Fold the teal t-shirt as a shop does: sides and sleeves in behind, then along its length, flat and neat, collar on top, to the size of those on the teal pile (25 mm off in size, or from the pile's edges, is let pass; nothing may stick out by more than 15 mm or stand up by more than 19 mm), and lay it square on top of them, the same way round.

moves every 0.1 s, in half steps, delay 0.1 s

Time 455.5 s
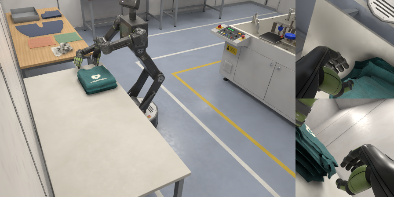C536 R343798788497555417528421446028t515525624i521568625m504569625r488569622l472571609e391776886 L383798805497555417528420447029t515475624i521431625m504431625r488431621l473429609e415738764

R502460502508500505500t500489500i500511500m500511500r500511500l501511500 L502458500513500507500t500511500i500489500m500489500r500489500
R502444502513500507500 L504436498517500509500l500492500
R502436502515500507500m500503500 L506418494521502512500l500496500
R504438502515500511500 L511416485523502514500e508464441
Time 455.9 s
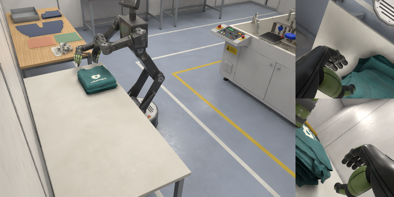C536 R342790788495561421531426441049t515515624i521579625m504579625r488579622l473582609e388773891 L382788805494563423532428439049t515485624i521421625m504421625r488421621l472420609e415736759

R504448502515500513500 L516422477523502516500e513462435
R504456504513498513500 L525428464521502514500e522468426
R504462506511498513500 L530432452521502514500
R506466506511498511500 L534438445519500513500
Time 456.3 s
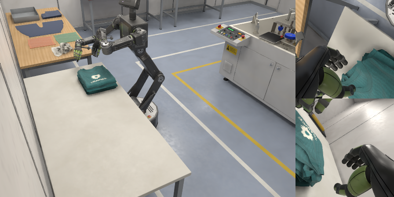C536 R342780789489568428538436434050t515514624i521579625m504579625r488579622l473582609e383765897 L386772800484574435538444427050t515486624i521421625m504420625r488421621l472418609e419728744

R506466506511498511500 L538444441517500513500
R509466507511498511500 L539448437517502513500
R509466507511498513500 L541454435517502513500
R511466507511498513500 L543460433515502513500
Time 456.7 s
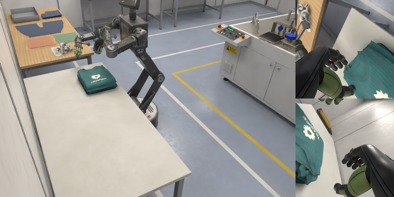C536 R343773791484573433545445429050t515514624i521579625m504579625r488579622l473582609e379759901 L394760787475581447542459419050t515486624i521421625m504420625r488421621l472418609e431726725

R513466509511498511500 L543464431515502513500
R515470511511498511500 L543470429513502511500
R515472511509498511500 L545474426513500511500
R515472509509498509500 L544476424511500511500
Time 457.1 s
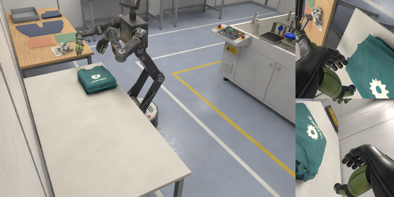C536 R345767794478576439550456426050t515514624i521579625m504579625r488579622l473582609e376752905 L402753773466583456544473415050t515486624i521421625m504420625r488420621l472418609e451726708

R515474509509498507500 L543480427511500509500
R513480509507498508500 L536486441509500507500
R509486507504498506500 L525492460506500506500
R504492506 L512496479
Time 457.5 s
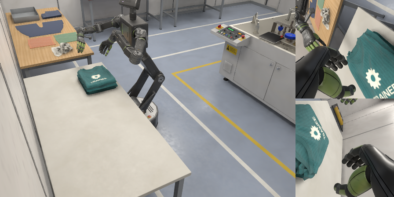C536 R348762796473578443554463424050t515514624i521579625m504579625r488579622l473582609e375747907 L411749759460584463546484413050t515486624i521421625m504420625r488420621l472418609e480725699

hold
R500500502500500500500
L500498502
hold
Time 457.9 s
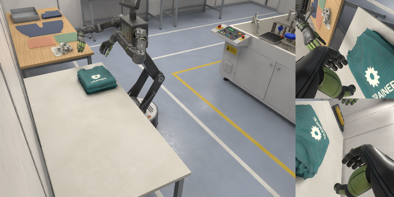C536 R348762796473578444554464424050t515514624i521579625m504579625r488579622l473582609e375747907 L411749757460584464546484413050t515486624i521421625m504420625r488420621l472418609e486725698

hold
R502496502
R502496502 L502498504
hold
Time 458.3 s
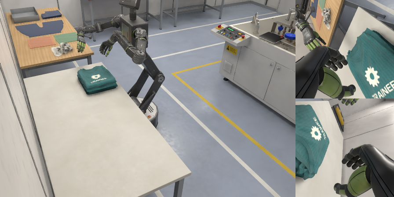C536 R348762796473578444554464424050t515514624i521579625m504579625r488579622l473582609e375747907 L411749757460584464546484413050t515486624i521421625m504420625r488420621l472418609e486725698

hold
hold
R511488507500500502500 L511496485502502502500
R519478517502498506500 L522492468504502504500
R528466526503496510500 L534488451504500506500
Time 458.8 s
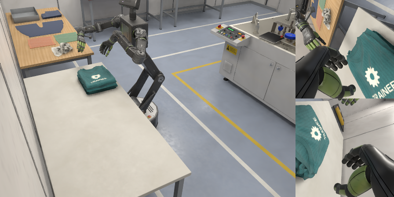C536 R348761797473578444554464424050t515514624i521579625m504579625r488579622l473582609e375746908 L412749756459584464546485412050t515486624i521420625m504420625r488420621l472418609e488724698

R536460529503494510500 L539486439506502506500
R539456533505494510500 L543486433508502505500
R537456533505494512500 L541486431509502507500
R535458533505494512500 L539484433507502508500
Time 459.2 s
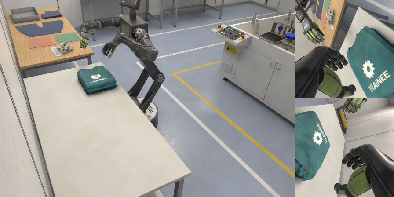C536 R355753803469577444560470426050t515514624i521579625m504579625r488579622l473582609e376741915 L420746744456584469546491412050t515486624i521420625m504420625r488420621l472418609e514717701

R533460534505496510500 L537484435507502508500
R526466528503496508500 L532486447506500506500e561472537
R520476521500496506500 L523490462504500504500
R511488511 L513494481
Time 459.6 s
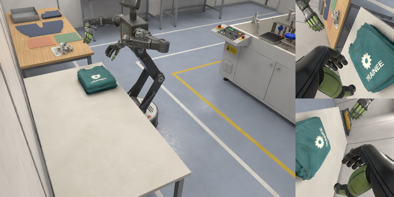C536 R361744810465576445564477427050t515514624i521579625m504579625r488579622l473582609e379735921 L427743730451583473546499411050t515486624i521420625m504420625r488420621l472418609e533707711

hold
hold
hold
hold
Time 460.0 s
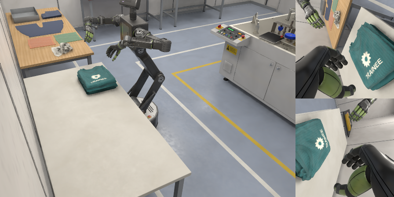C536 R363743811465576445565478428050t515514624i521579625m504579625r488579622l473582609e379734922 L429743727450583474546500411050t515486624i521420625m504420625r488420621l472418609e536706712

hold
L500498502
R500498502
L500500502
hold
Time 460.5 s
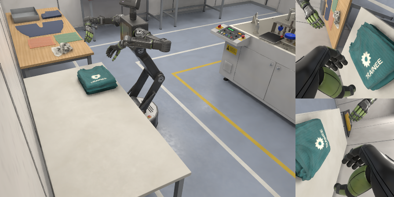C536 R363743811465576445565478428050t515514624i521579625m504579625r488579622l473582609e379734922 L429743727450583474546500411050t515486624i521420625m504420625r488420621l472418609e535706712

hold
hold
R503504484504500500500 L498506504502500498500
R505508462506502498500 L497516508504500496500
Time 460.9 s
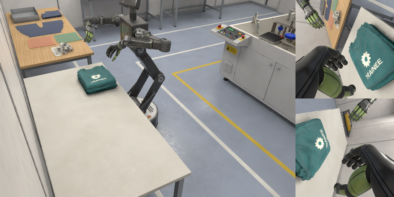C536 R362743811465576445565478427050t515514624i521579625m504579625r488579622l473582609e379734922 L429743727450583474546500411050t515486624i521420625m504420625r488420621l472418609e535706712

R507514439506502496500 L493528509503500492500
R510518423508504493500 L489536511505500490500
R512522415510504493500 L487538513507500489500
R512522417510504493500 L489538513505500488500
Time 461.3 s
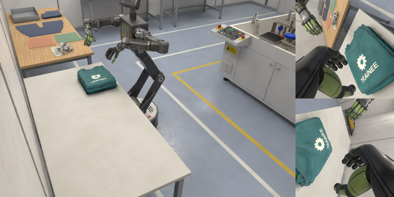C536 R365747796467581451563480425050t515514624i521579625m504579625r488579622l473582609e372737909 L427750730456587477546500411050t515486624i521420625m504420625r488420621l472418609e531708709

R514524419510504493500 L491538513505500488500
R514526421510502493500 L491536515507498487500
R514528421510502493500 L489536515507498487500
R514528423510504493500 L489538515505500488500
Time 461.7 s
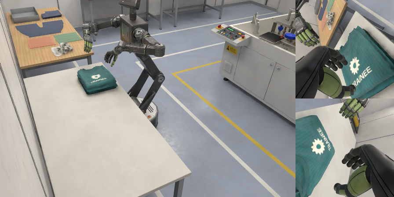C536 R368754778470586459561483422050t515514624i521579625m504579625r488580622l473582609e366740888 L425759732465592482546500411050t515486624i521420625m504420625r488420621l472418609e524712705

R516530423510504493500 L487538515505500488500
R516532425509504491500 L487536515507500487500
R516534427511504491500 L487536517507500487500
R516538427511506491500 L487536517507500487500
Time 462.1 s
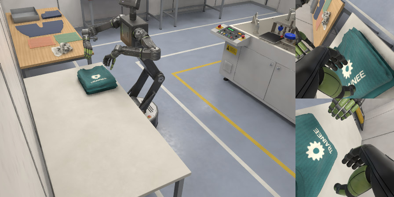C536 R371761761475591467557487419050t515514624i521579625m504579625r488580622l473582609e365742869 L422768735474596487546500411050t515486624i521420625m504420625r488420621l472418609e516718702

R516540427511506489500 L489536517507500487500
R517542429513506489500 L489534515507500487500
R517544431513508489500 L487534515505500486500
R517548433511508489500 L487534515505500486500
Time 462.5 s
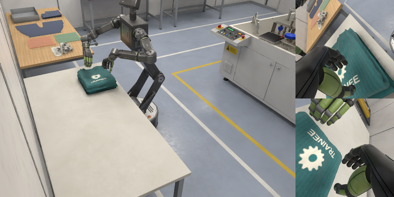C536 R375771745481596479553492415050t515514624i521579625m504579625r488580622l473582609e369742850 L419777738484598492546501411050t515486624i521420625m504420625r488420621l472418609e509724700

R517550435511506489500 L485532515507500487500
R517550439513506489500e536476421 L487530515507500487500
R514542451511506491500e531468433 L491524513505500490500
R508528467506504496500e526478452 L493516511503500492500
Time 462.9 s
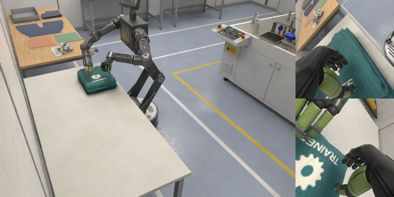C536 R379783730488599490548497412050t515514624i521579625m504579625r488580622l473582609e377740832 L417785741494600497546500411050t515486624i521420625m504420625r488420621l472418609e500730700

R505514486502502498500e516490475 L497506508
hold
hold
hold
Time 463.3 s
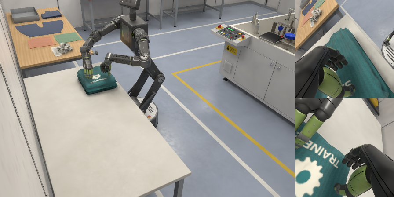C536 R380786727490599492546498411050t515514624i521579625m504579625r488580622l473582609e380737826 L416786742497600499546500411050t515486624i521420625m504420625r488420621l472418609e497732700

L500498502
hold
L500498502
L500498502
hold
L500498502
hold
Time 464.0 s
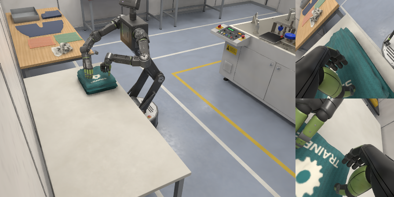C536 R380786727490599492546498411050t515514624i521579625m504579625r488580622l473582609e380737826 L416786742497600498546500411050t515486624i521420625m504420625r488420621l472418609e497732700

hold
R502506502 L500504504
R502514500e505496490 L500514504502500498500
R504524498502500498500e511496485 L500524506
R502530496e515498481 L498530506500500498500
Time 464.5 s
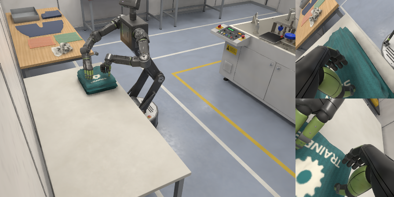C536 R380788727490599492546498411050t515514624i521579625m504579625r488580622l473582609e381737826 L416789742498600499546501411050t515486624i521420625m504420625r488420621l472418609e497733700

R504534496e517504481 L498532506500500498500
R502532494500500498500e522506478 L498532506502500498500
R502528498 L500526506502500498500
R504518500 L500518504500498498500
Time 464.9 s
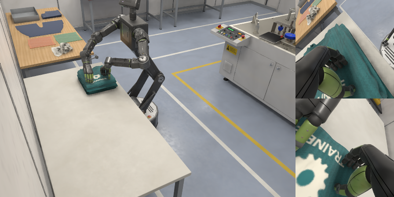C536 R380796725492599493546498411050t515514624i521579625m504579625r488580622l473582609e384737822 L416796743499600500546501411051t515486624i521420625m504420625r488420621l472418609e495736701

R502508502500500500500 L500508504
hold
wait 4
R500496504 L500496504
hold
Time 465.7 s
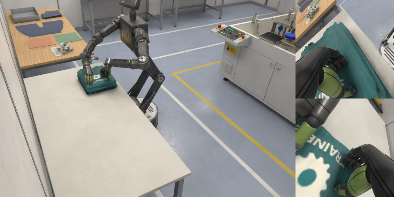C536 R381798725492599493546498411050t515514624i521579625m504579625r488580622l473582609e386739821 L416798743500600500547500412050t515486624i521420625m504420625r488420621l472418609e495737701

hold
R502496504
L502498502
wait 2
R500500504 L500500504
R500502504 L500502504
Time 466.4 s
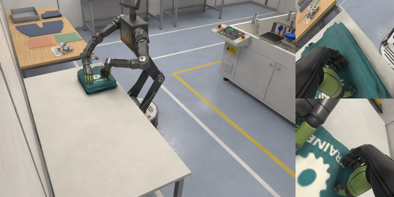C536 R380798725492599493546498411050t515514624i521579625m504579625r488580622l473582609e386738821 L416798743500600500547500412050t515486624i521420625m504420625r488420621l472418609e495737701

R502502502 L500502502
L502502502
R502500504
R500502504 L500502502
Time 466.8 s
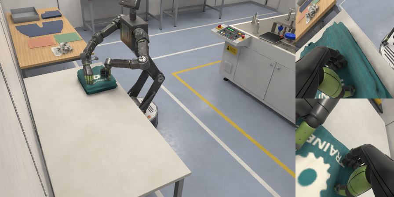C536 R380799724492599493546498411050t515514624i521579625m504579625r488579622l473582609e386739821 L416799743500600500547500412050t515486624i521420625m504421625r488420621l472418609e495738701

R500502504
R502502504 L500502504
R502502504
L502502502
